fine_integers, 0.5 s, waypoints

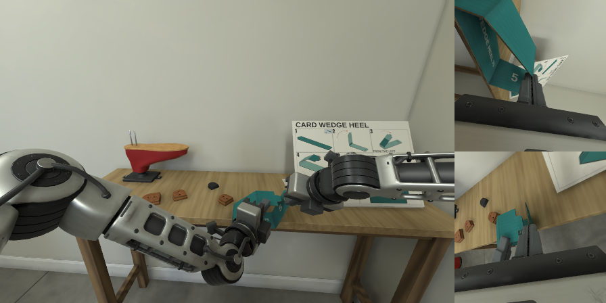R 522 -222 91, 70 12 -70, -17 -93 -33, 1. L 531 -155 78, 78 -62 0, 0 -1 100, 1. Base. Camera 133 -9 372, 94 -10 -33, -10 -99 0
52237,-22191,9128,-26606,4147,-10734,74,53148,-15467,7833,14649,6943,7106,72,0,0,0

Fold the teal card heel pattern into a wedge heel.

52323,-21703,9246,-27223,3926,-10885,0,53172,-15479,7608,14652,6921,7065,0,55,1,0
